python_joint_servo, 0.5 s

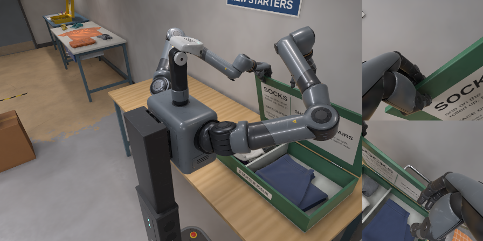R joints 92 68 -52 107 92 -99 58, 551 -144 565, -22 0 -98, 98 3 -22, 36, tips 17 21 123, 26 73 125, 6 73 125, -15 74 121. L joints 125 67 -123 118 43 -49 104, 658 109 462, 39 0 -92, -92 -1 -39, 6, tips 17 -36 123, 25 -58 124, 6 -59 124, -14 -59 120. Torso joints 770. Base. Camera -377 -724 1076, 42 71 -56, 84 -54 -6
right.servo_j([1.611, 1.185, -0.913, 1.868, 1.602, -1.729, 1.019])
right.gripper.move(0.036)
right.move_thumb(0.017, 0.021, 0.123)
right.move_index(0.026, 0.073, 0.125)
right.move_middle(0.006, 0.073, 0.125)
right.move_ring(-0.015, 0.074, 0.121)
left.servo_j([2.175, 1.167, -2.146, 2.063, 0.753, -0.852, 1.807])
left.gripper.move(0.006)
left.move_thumb(0.017, -0.036, 0.123)
left.move_index(0.025, -0.058, 0.124)
left.move_middle(0.006, -0.059, 0.124)
left.move_ring(-0.014, -0.059, 0.120)
torso.move(0.770)
base.move(0.000, 0.000, 0.000)

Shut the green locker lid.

right.servo_j([1.635, 1.058, -0.977, 1.682, 1.544, -1.722, 0.960])
right.move_thumb(0.017, 0.021, 0.124)
right.move_middle(0.006, 0.074, 0.125)
right.move_ring(-0.015, 0.073, 0.120)
left.servo_j([2.174, 1.249, -2.174, 2.244, 0.624, -0.949, 1.907])
left.gripper.move(0.000)
left.move_thumb(0.017, -0.046, 0.120)
left.move_index(0.025, -0.052, 0.122)
left.move_middle(0.006, -0.056, 0.122)
left.move_ring(-0.014, -0.058, 0.121)
